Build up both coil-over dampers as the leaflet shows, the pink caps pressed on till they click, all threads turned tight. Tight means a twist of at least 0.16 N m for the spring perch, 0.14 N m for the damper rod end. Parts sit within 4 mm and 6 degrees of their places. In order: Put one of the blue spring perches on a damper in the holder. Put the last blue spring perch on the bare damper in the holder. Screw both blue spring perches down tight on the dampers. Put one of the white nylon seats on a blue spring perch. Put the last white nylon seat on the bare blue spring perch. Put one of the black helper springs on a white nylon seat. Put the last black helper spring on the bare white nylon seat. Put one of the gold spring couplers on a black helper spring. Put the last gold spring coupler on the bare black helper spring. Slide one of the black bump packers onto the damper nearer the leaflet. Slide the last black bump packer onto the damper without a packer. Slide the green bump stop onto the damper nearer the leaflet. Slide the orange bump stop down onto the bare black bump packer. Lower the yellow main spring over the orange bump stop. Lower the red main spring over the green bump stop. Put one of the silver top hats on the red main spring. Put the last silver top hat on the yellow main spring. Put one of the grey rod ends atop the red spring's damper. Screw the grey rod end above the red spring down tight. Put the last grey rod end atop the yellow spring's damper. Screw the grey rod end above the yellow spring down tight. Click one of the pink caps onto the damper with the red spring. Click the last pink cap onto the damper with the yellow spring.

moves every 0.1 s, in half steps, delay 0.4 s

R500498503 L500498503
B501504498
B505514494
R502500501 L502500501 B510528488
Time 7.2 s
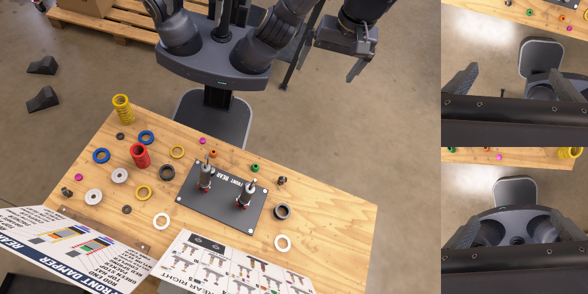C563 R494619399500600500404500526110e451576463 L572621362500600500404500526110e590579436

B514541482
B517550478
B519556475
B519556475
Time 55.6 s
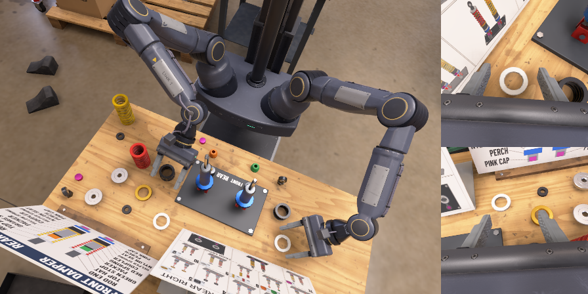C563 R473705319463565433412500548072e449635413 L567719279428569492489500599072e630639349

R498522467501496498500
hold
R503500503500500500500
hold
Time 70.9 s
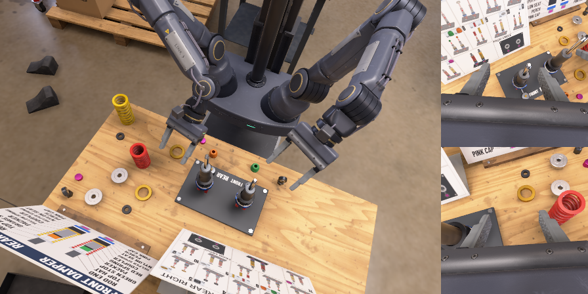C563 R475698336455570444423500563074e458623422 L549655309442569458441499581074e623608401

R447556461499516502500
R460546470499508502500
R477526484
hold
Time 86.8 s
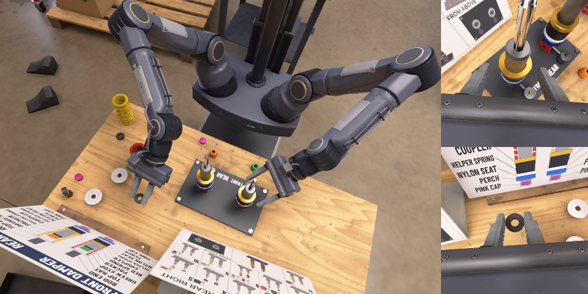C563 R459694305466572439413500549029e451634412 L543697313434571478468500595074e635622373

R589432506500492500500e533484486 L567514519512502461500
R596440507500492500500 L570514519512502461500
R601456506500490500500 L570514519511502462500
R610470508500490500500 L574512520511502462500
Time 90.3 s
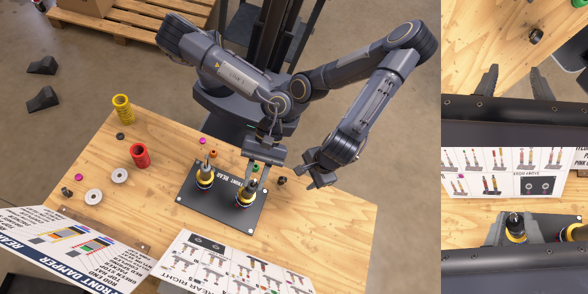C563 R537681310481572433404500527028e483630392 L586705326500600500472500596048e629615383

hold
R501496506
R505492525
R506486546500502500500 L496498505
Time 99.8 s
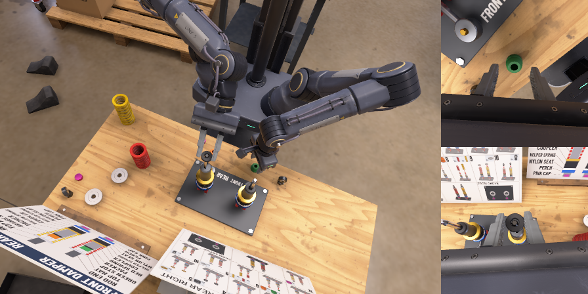C563 R504663324481572433404500527029e468616425 L550720345500600500472500596048e618624359

R500536503
R500516503500500500519 L500498503
R502502501
hold
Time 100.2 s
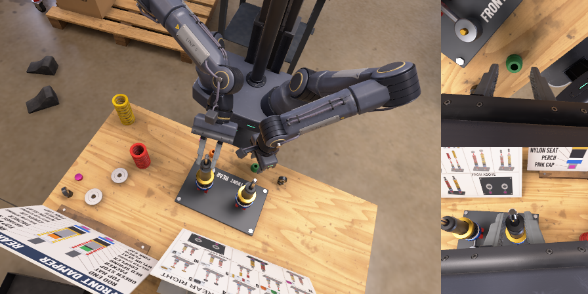C563 R504678324481572433404500527029e466618421 L550720345500600500472500596048e618624359

hold
R500494503
R500474503
R500452503
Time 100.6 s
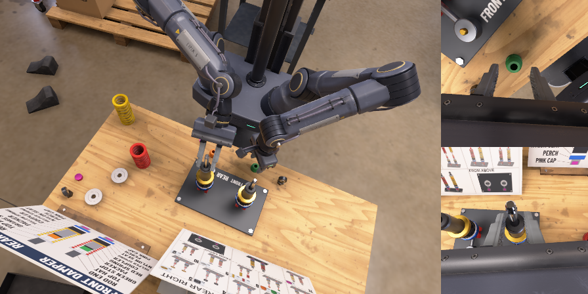C563 R504680324481572433404500527029e466618421 L550720345500600500472500596048e618624359

R502426507501500498500
R503410518504500498500
R512424549508498499500e504486539
R520460579513498497500
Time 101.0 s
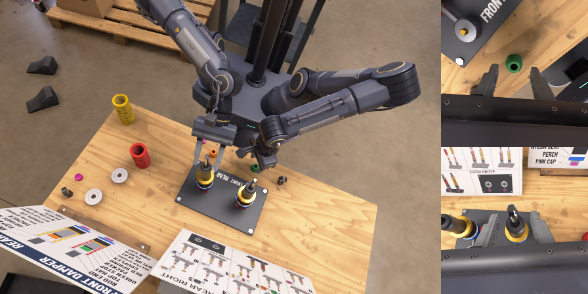C563 R504677324481572433404500527048e467618421 L550720345500600500472500596048e618624359

R521512588514500496500
R519554581515500497500
R516584571517498496500
R514594558518498494500
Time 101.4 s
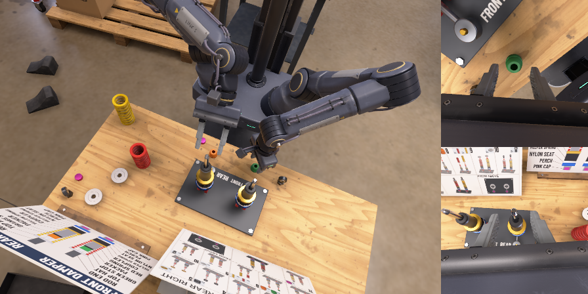C563 R506661331483575437403500526048e468615428 L550720345500600500472500596048e618624359

R512600551518498494500e489506488
R511600546517498496500e486510476
R511600543517498496500e488512467
R509602539517500496500e490516455
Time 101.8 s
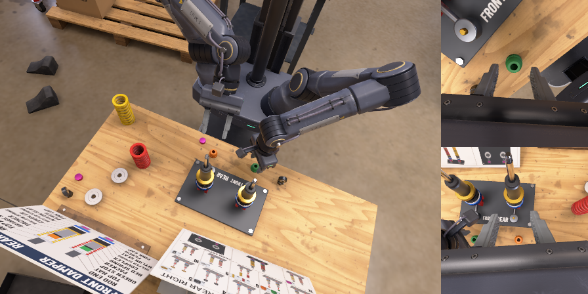C563 R510674347486582445403500525048e469613438 L550720345500600500472500596048e618624359

R505602522515500497500e487524440
R502604507514498496500e486532423
R499586492508498496500e489532429
R496566486e493530442
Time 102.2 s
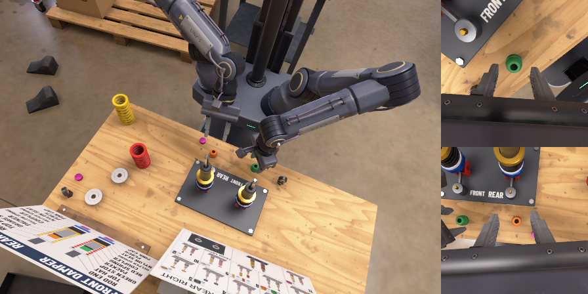C563 R512695356489589456403500524048e467614433 L550720345500600500472500596048e618624359

R498538490502500501500
hold
R499498502500500500500
hold
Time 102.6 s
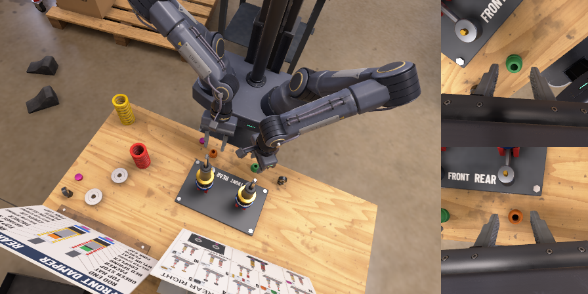C563 R513716356491593463403500524048e464620419 L550720345500600500472500596048e618623359

hold
R502514501 L502516501
R502532501 L502534501
R502540501 L502540501
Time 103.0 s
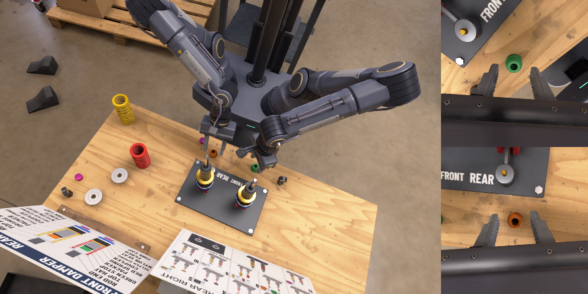C563 R512719356491593464403500524048e464623415 L550720345500600500472500596048e618624359

R500536503500500500471 L502536501500502500471
R500522503 L502524501
R499510502
L500500503
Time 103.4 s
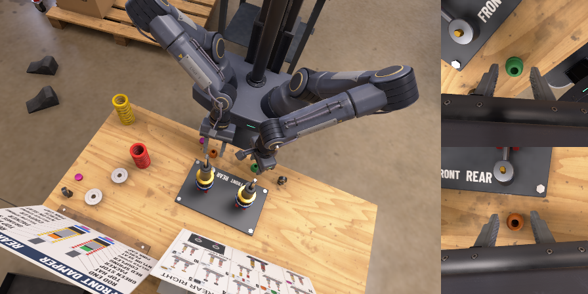C563 R512724355491593464403500524048e464624412 L551725345500600500472500596048e617625357

hold
hold
hold
R502492501 L500490500
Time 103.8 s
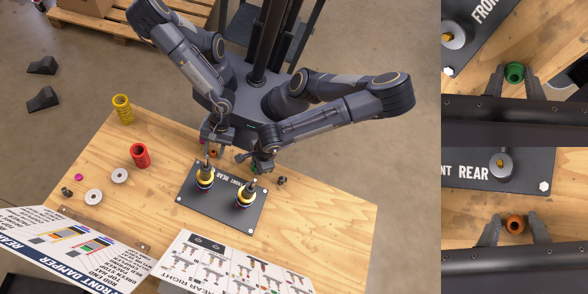C563 R512728355491593464403500524031e464626408 L551729345500600500472500596030e616627354

R502480501 L500478500
R500458500500498500500 L498452496
R497436495500494500500 L495426491500498500500
R497414485500488500500e486480554 L491406480
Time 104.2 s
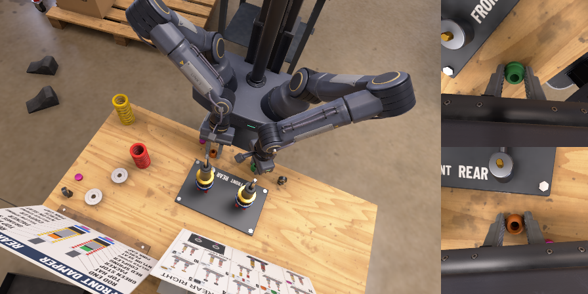C563 R512728355491593464403500524030e464626409 L551728345500600500472500596029e616627354

R496404476500482500500e485486550 L486398470
R495400472500480500500e487490544 L484394463501498498500
R494400469500478500500e490492534 L482394462
R494400469500478500500e492496522 L484396463498498499500
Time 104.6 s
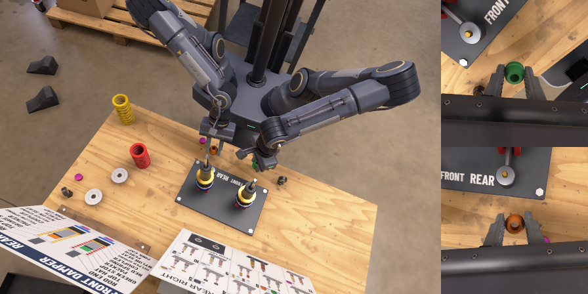C563 R512715354493593464402500519030e463622418 L550714342500600500472500596029e618622361

R496400468500478500500e493500512 L482396462
R494398469500476500500e493504502 L484394460500498500500
R494400469500476500500e495506493 L482398459
R494402469499478502500e500506484 L477410447
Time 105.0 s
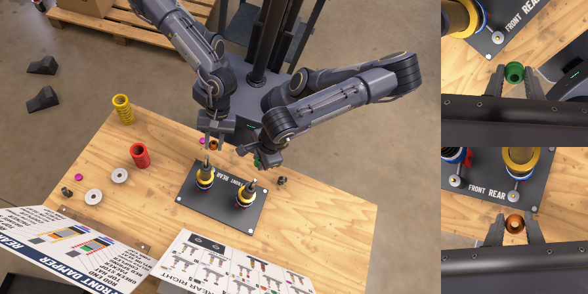C563 R511696348498593463400500505030e461620424 L546694335500600501471499596029e618620364

R495402465499478502500e503508471 L470426433498498499500
R490416450500480500500 L471462429
R486434436500482500500 L473492436
R485466430500488500500 L483506458
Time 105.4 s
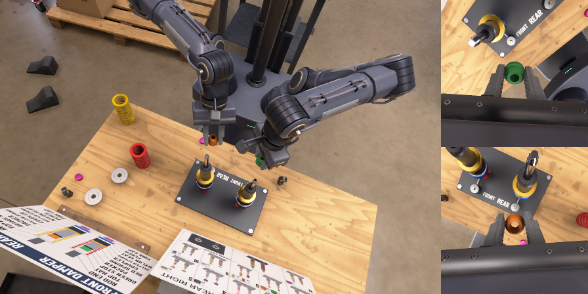C563 R510674341505593464401500488030e460620426 L543672326500600500470499595029e614620362

R486494439497494500500
R493504465497498500500
R498500490
hold
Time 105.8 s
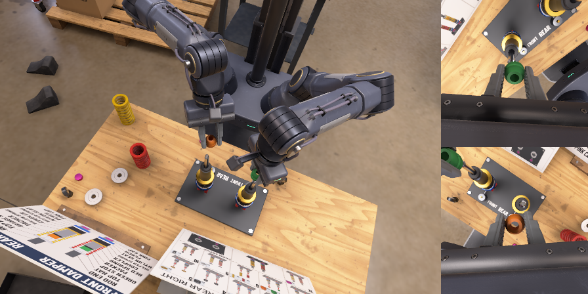C563 R507658329510593465404500474030e462623416 L537665312500600501469500595029e602625353

R499500502
hold
hold
R500500503 L500500503
R500504503 L503504503
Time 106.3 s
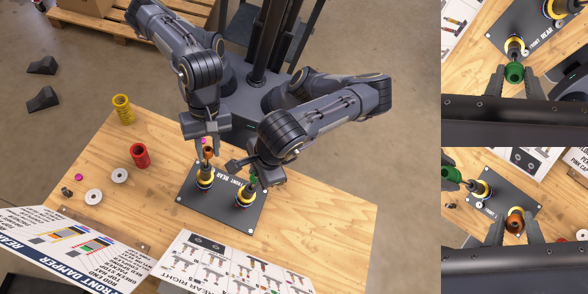C563 R506658323511593464404500472030e463626410 L536666311500600500469500595029e601626352

R500512503 L503512503
R500520503 L503518503
R500526503 L500522503
R500528503e488510495 L500524503e508510491
R500542503 L500538503
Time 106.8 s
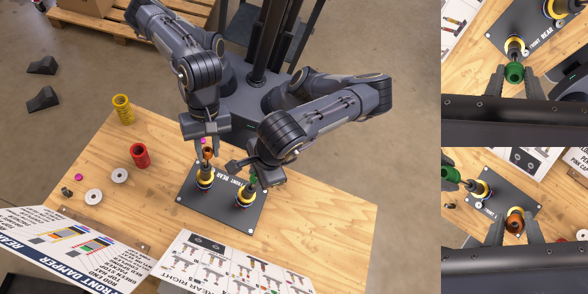C563 R505659323511593464404500472030e463626410 L537666311500600500469500595029e601626352

R502556501 L502550501
R500560500 L500554500
R499556502 L499552502
R500536503 L500532503
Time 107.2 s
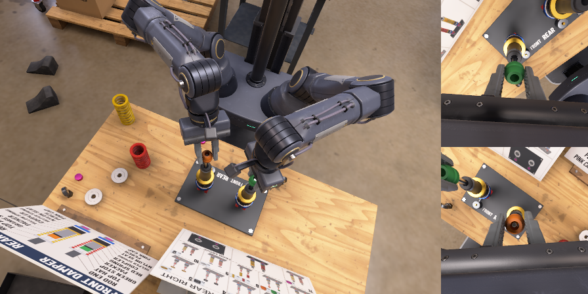C563 R505665323510593464404500472030e461627410 L537672311500600500469500595029e603627351

R500516503500498500520 L500514503500500500520
hold
R500498503500500500500 L500498500
hold
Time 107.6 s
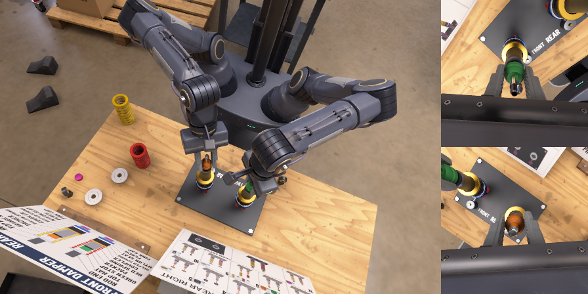C563 R506678323510593464404500472029e458629410 L537683311500600500469500595029e605629350

R499496504 L503496503
R495492522 L521490509
R488488542 L540486518
R472486565500498500500e475484565 L564496530499508502500
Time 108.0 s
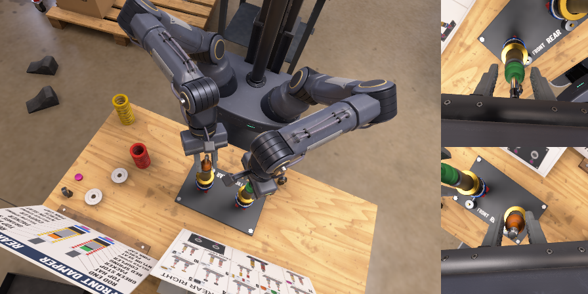C563 R505679323511593464404500472040e458629410 L537684311501600500469500595049e605629349

R453490581500494500500e471484588 L579512537500520500500
R438500581500492500500e473486598 L576538540500528500500
R427510575500490500500e479490597 L566560539500532500493
R422516568502488501500e483494592 L558572540502534501500
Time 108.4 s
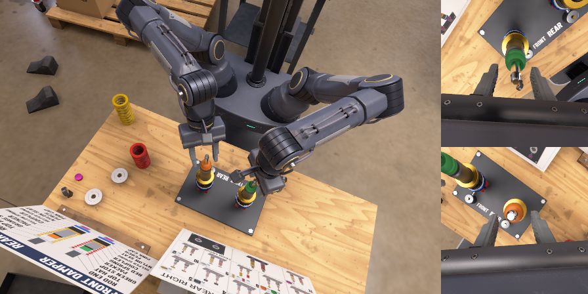C563 R502677331511593464404500471050e455627419 L545683314500600500471500596049e612625355

R420520568502488501522e488498589 L556576539503536500500
R421520564500488500500e491502583 L555574538500536500500
R418522564501488498500e492508579 L555574538500534500500
R419520566503488500500e490514572 L547564534500528500500
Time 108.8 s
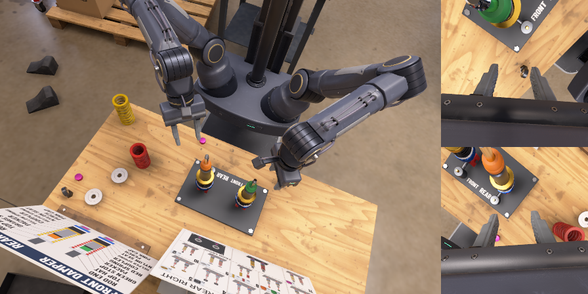C563 R489678345513593464406500465050e451624435 L558693322500600500490500600049e622623363

R419520566502488501500e485524568 L536550525500520500500
R418522567500488500500e479532566 L521528515
R419522566500488500500e479538560 L505508507
R418522564502488501500e480542556 L502500501498500499500
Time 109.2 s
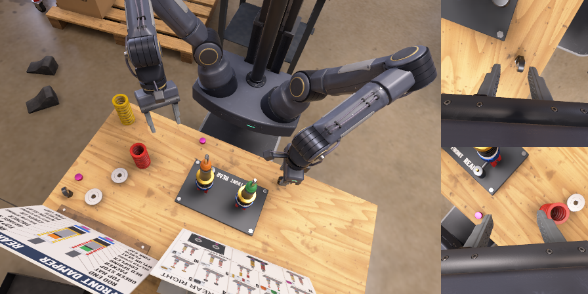C563 R472682359516593466410500457072e449624454 L570709330500600501516499599042e630621369

R421520564502490501500e481544551
R419520566502490501500e483542548 L502498501500500500500
R421520564500490500500
R432520553500492500500
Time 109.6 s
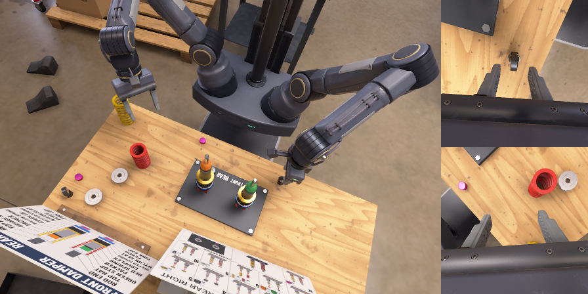C563 R455687373519593468414500449072e445631469 L573714332500600500523500597042e632621371

R450516542502494501500
R471510525
hold
hold
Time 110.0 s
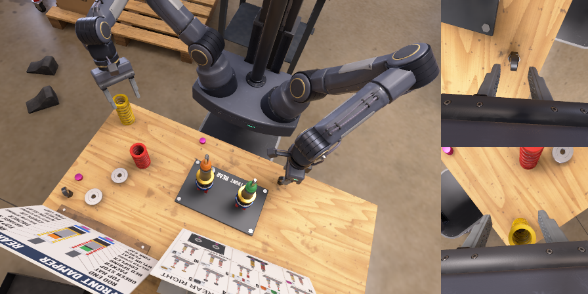C563 R438692386522592469418500442072e442640480 L573714332500600500523500597042e632621371

hold
hold
hold
R503498500
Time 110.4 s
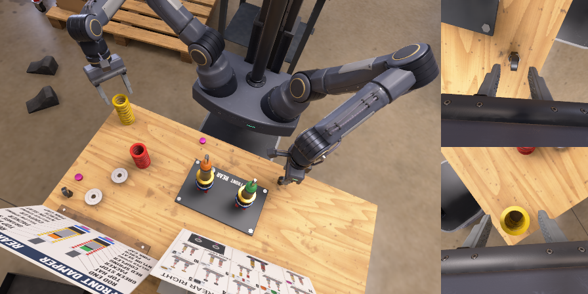C563 R432694391522593470420500441072e441644483 L573714332500600500523500597042e632621371

hold
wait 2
R503520503
R503540503
R503550503
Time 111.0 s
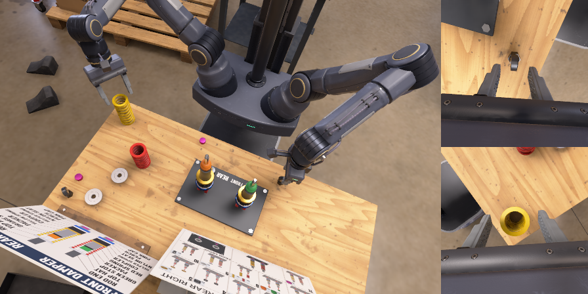C563 R433694390522593470419500441072e441644483 L573714332500600500523500597042e632621371

R502546501500500500470
R502530501
R500510503
hold
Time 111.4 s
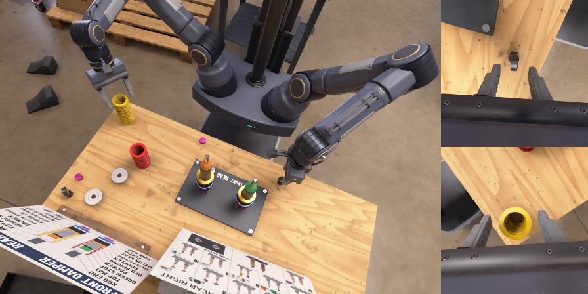C563 R433699390522593470419500441072e440645483 L573714332500600500523500597042e632621371

hold
hold
hold
R502490501
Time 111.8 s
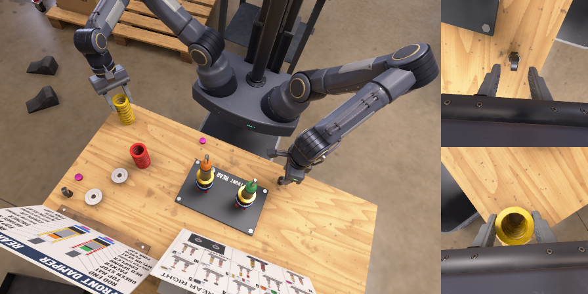C563 R433705390522593470419500441051e439647484 L573714332500600500523500597042e632621371

R504478501
R513452490498504499500
R524430481498508499500
R539420465499512502500e517458473
R555422450499516502500
R564426442500518500500
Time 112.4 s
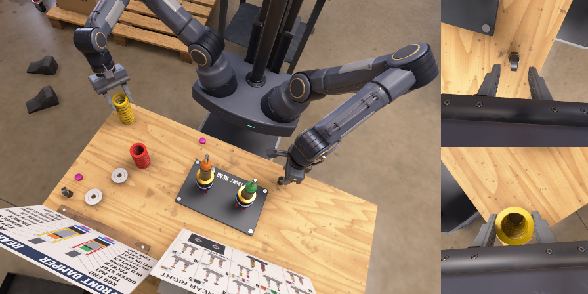C563 R433703391522593470419500441051e440646484 L573714332500600500523500597042e632621371

R566428440500520500500
R566428440500520500500
R567428441499522502500
R566430440499522502500
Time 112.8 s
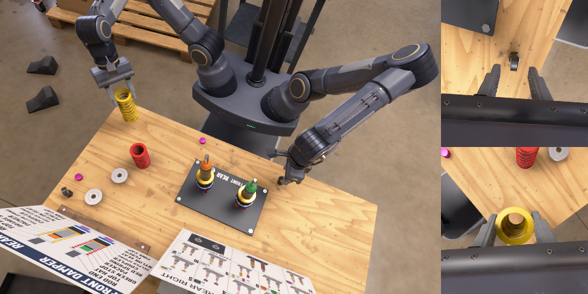C563 R442686381519593468414500450051e445634476 L573714332500600500523500597042e632621371

R564432442498522499500
R562432445498522499500e522474445
R560434446499522502500e503490440
R558438446499520502500e494500432
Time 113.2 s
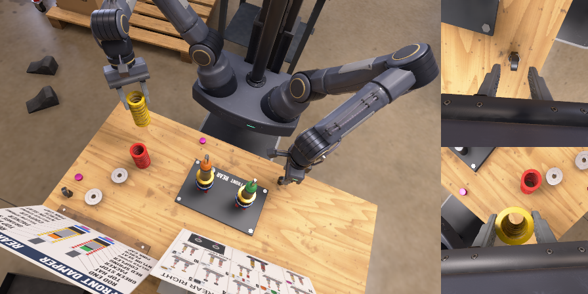C563 R455673370514593466407500462051e452625468 L573714332500600500523500597042e632621371

R560436446498520499500
R563434446498520499500
R567430441497520500500
R568430440497520500500
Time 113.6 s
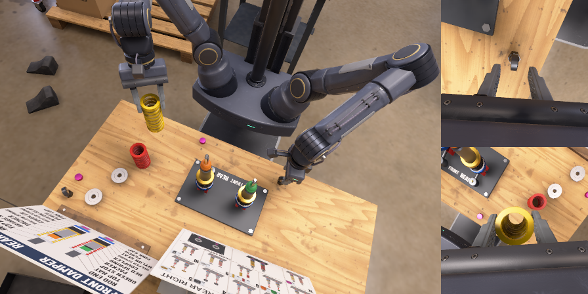C563 R468660357508593464402500478051e457618455 L573714332500600500523500597042e632621371

R570430441498520499500
R572440438498520499500
R578454435497518500500
R575476438497514500500e570514407
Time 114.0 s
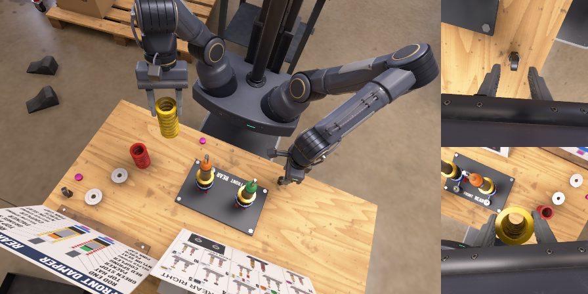C563 R481646345502593463400500494051e458619436 L573714332500600500523500597042e632621371

R565494447499508502500
R540502468500504500500
R520500488
hold
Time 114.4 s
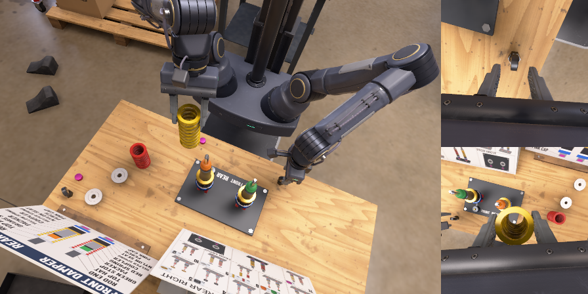C563 R498634329496593463401500510051e474621409 L573714332500600500523500597042e632621372

hold
hold
hold
hold
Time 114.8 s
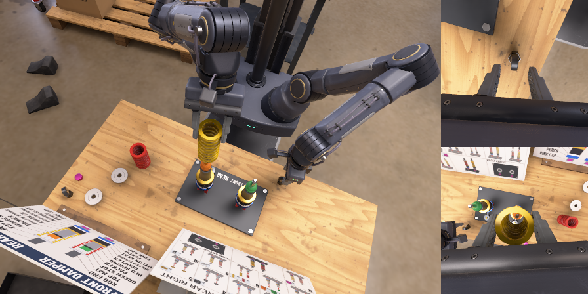C563 R505635323495593464401500514051e479622403 L574714332500600500523500597042e632621372

R496496505
hold
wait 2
R501522506
R499548507
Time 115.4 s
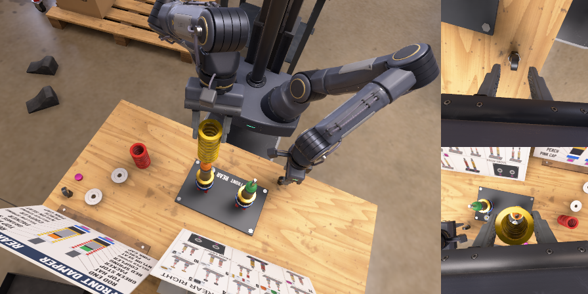C563 R505635323495593464401500513051e479622403 L574714332500600500523500597042e632621372

R498560506
R499556504
R499552504500500500500
R499544504e475510505
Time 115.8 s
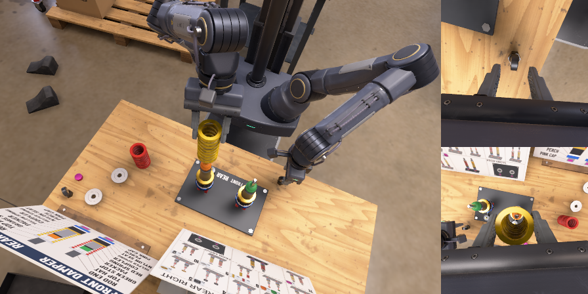C563 R505637323495593464401500513051e477622404 L574714332500600500523500597042e632621372

R499540504
R500544503
R500556503
R499566504
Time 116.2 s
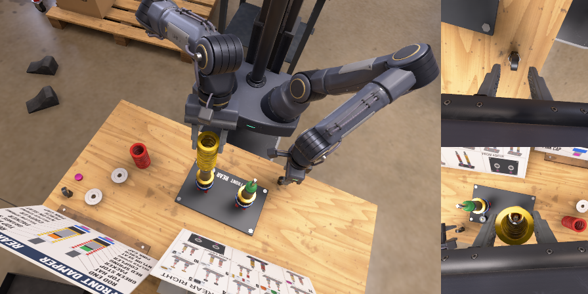C563 R504651323495593463401500513051e469624408 L573714332500600500523500597042e632621372

R499566504
R500556503
R500536503
R500516503500500500520
